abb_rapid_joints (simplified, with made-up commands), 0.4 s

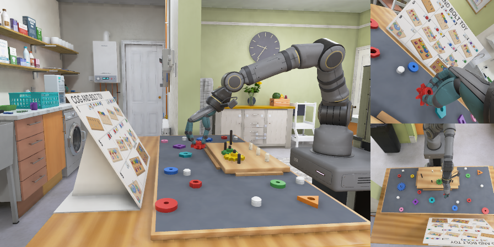R joints -48 36 -47 88 27 31 2, 603 107 96, 0 0 -100, 99 -10 0, 16, tips 12 24 105, 18 52 105, 3 53 105. Torso joints 533. Base. Camera 721 882 265, -10 -98 -14, -100 10 1
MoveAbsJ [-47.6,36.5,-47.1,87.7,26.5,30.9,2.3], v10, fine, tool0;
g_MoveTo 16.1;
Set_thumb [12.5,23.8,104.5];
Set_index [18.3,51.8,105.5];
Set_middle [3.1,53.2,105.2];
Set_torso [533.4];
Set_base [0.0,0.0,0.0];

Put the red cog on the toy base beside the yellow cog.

MoveAbsJ [-79.9,27.9,-67.5,107.9,14.9,27.9,20.6], v400, fine, tool0;
g_MoveTo 1.4;
Set_thumb [13.5,35.2,101.6];
Set_index [17.6,43.4,102.8];
Set_middle [3.5,50.2,103.8];
Set_base [0.0,-0.1,0.0];
